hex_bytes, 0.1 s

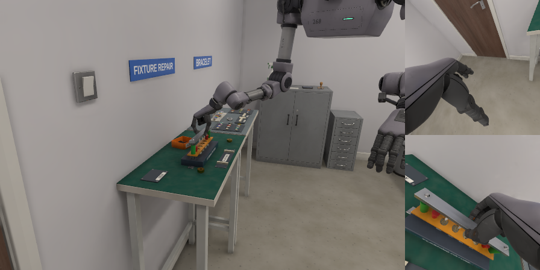R -2 363 1177, -1 100 0, -96 -1 30, 20, tips 15 30 124, 22 65 125, 5 65 125, -12 43 56, -28 40 51. L 481 270 645, 0 100 0, 79 0 62, 96, tips 15 12 123, 26 -105 124, 5 -106 125, -16 -106 122, -40 -102 103. Base. Camera 476, 0 30 95, 100 -1 0

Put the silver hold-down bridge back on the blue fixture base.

8047FA806800800800F23800800800800800800800800800800800800800800800800800800800800800000800800800800800800800800800800800800800800800800800800
